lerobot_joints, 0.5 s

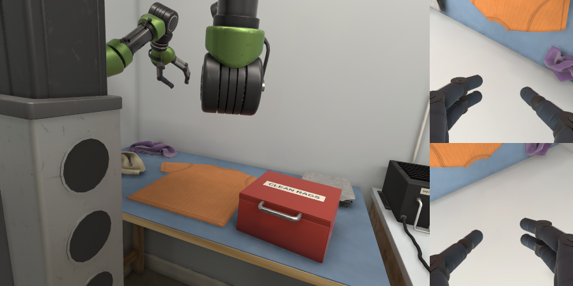R joints -24 -1 129 -33 -99 -54, 542 -88 392, 73 30 -62, 0 90 44, 48, tips 0 -33 146, 12 32 147, -12 32 147. L joints -11 4 123 -29 -105 -64, 563 161 364, 61 -23 -75, -14 91 -40, 49, tips 0 34 146, 12 -32 147, -12 -32 147. Torso joints 816. Base. Camera -326 -361 397, 90 36 -25, 39 -92 7
{"right_j1.pos": -23.5, "right_j2.pos": -1.2, "right_j3.pos": 128.8, "right_j4.pos": -33.3, "right_j5.pos": -99.4, "right_j6.pos": -54.1, "right_grip.pos": 38, "right_thumb_x.pos": 0.0, "right_thumb_y.pos": -33.0, "right_thumb_z.pos": 145.8, "right_index_x.pos": 11.5, "right_index_y.pos": 32.3, "right_index_z.pos": 146.9, "right_middle_x.pos": -11.5, "right_middle_y.pos": 32.3, "right_middle_z.pos": 146.9, "left_j1.pos": -11.5, "left_j2.pos": 3.9, "left_j3.pos": 122.8, "left_j4.pos": -29.3, "left_j5.pos": -105.1, "left_j6.pos": -64.2, "left_grip.pos": 39, "left_thumb_x.pos": 0.0, "left_thumb_y.pos": 33.6, "left_thumb_z.pos": 146.0, "left_index_x.pos": 11.5, "left_index_y.pos": -32.5, "left_index_z.pos": 146.9, "left_middle_x.pos": -11.5, "left_middle_y.pos": -32.5, "left_middle_z.pos": 146.9, "t1.pos": 816.3, "forward.pos": 0.0, "left.pos": 0.0, "turn_left.pos": 0.0}

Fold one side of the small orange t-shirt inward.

{"right_j1.pos": -27.0, "right_j2.pos": -1.7, "right_j3.pos": 127.0, "right_j4.pos": -25.2, "right_j5.pos": -96.7, "right_j6.pos": -27.7, "right_grip.pos": 29, "right_thumb_x.pos": 0.0, "right_thumb_y.pos": -25.2, "right_thumb_z.pos": 144.0, "right_index_x.pos": 11.5, "right_index_y.pos": 25.4, "right_index_z.pos": 145.9, "right_middle_x.pos": -11.5, "right_middle_y.pos": 25.4, "right_middle_z.pos": 145.9, "left_j1.pos": -9.1, "left_j2.pos": 6.0, "left_j3.pos": 117.8, "left_j4.pos": -19.9, "left_j5.pos": -105.3, "left_j6.pos": -42.9, "left_grip.pos": 29, "left_thumb_x.pos": 0.0, "left_thumb_y.pos": 25.6, "left_thumb_z.pos": 144.4, "left_index_x.pos": 11.5, "left_index_y.pos": -25.2, "left_index_z.pos": 146.0, "left_middle_x.pos": -11.5, "left_middle_y.pos": -25.2, "left_middle_z.pos": 146.0, "t1.pos": 816.3, "forward.pos": 0.0, "left.pos": 0.0, "turn_left.pos": 0.0}
